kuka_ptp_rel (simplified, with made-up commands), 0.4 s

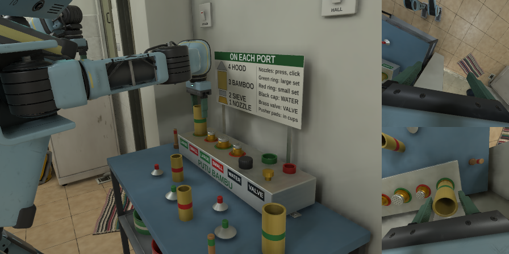R joints 116 7 -94 49 -87 89 -125, 642 -85 171, 0 0 -100, 24 97 0, 62. L joints 141 66 -85 124 -65 107 -117, 362 300 347, 0 1 -100, 0 100 1, 110. Torso joints 424. Base. Camera -90 -898 463, 61 73 -30, 75 -66 -7

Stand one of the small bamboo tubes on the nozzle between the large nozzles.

R: PTP_REL {A1 1.74, A2 0.12, A3 0.66, A4 0.24, A5 0.71, A6 1.79, A7 0.14}
